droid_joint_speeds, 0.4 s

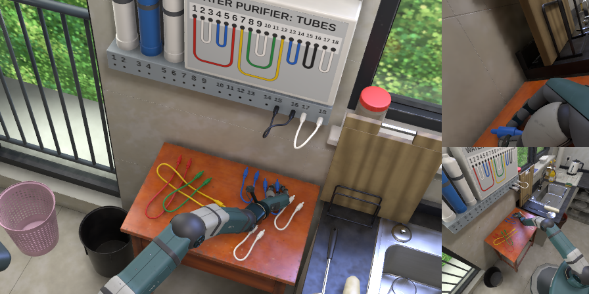R joints 20 68 72 -30 76, 833 -238 10, 86 31 -40, 33 -94 -2, 2, tips 16 35 125, 16 60 126, 7 44 73. Torso joints 513. Base. Camera -333 -455 1649, 59 22 -78, 40 -91 4

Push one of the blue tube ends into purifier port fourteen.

[0.00, 0.00, 0.00, 0.00, 0.00, 1.00, 0.001, 0.019, -0.006, 0.003, -0.015, -0.005, 0.000, 0.000, -0.007, 0.000, 0.000, 0.000, 0.000]
